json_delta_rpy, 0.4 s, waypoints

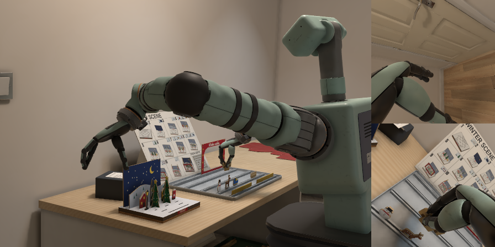R 537 -330 108, 5 0 -100, 100 0 5, 0, tips 13 34 104, 17 45 105, 3 44 105. L 478 431 233, -23 29 -93, -73 -68 -3, 81, tips 13 10 103, 18 -89 104, 3 -90 105. Base. Camera -348 1404 508, 52 -84 -13, -85 -53 4

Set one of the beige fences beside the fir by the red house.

{"right": {"position": {"x": 2.8, "y": 148.2, "z": 3.2}, "rotation": {"roll": 0.7, "pitch": 0.0, "yaw": 0.5}, "thumb": {"thumb_x": 1.5, "thumb_y": 11.3, "thumb_z": -4.2}, "index": {"index_x": -0.3, "index_y": -7.2, "index_z": -2.8}, "middle": {"middle_x": 0.5, "middle_y": -5.6, "middle_z": -2.0}}, "left": {"position": {"x": 0.1, "y": 0.4, "z": -0.4}, "rotation": {"roll": -0.1, "pitch": 0.0, "yaw": 0.0}, "thumb": {"thumb_x": 0.0, "thumb_y": 0.2, "thumb_z": -0.1}, "index": {"index_x": -0.1, "index_y": -0.2, "index_z": 0.0}, "middle": {"middle_x": 0.1, "middle_y": -0.2, "middle_z": 0.0}}, "base": {"forward": 0.0, "left": 0.1, "turn_left": 0.0}}
